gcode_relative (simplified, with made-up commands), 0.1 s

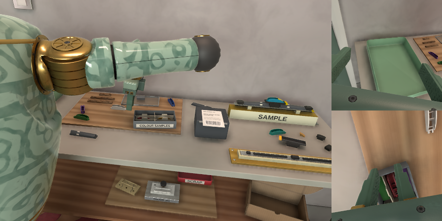R 410 -339 86, 4 12 -99, 99 -14 2, 25. L 387 337 334, 77 -48 -41, -55 -83 -6, 110. Base. Camera -412 -395 522, 87 -9 -49, -8 -100 4

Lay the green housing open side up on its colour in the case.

T1 G91 G1 X1.4 Y21.4 Z-0.4 A1.4 B-0.3 C-1.3 S24.7
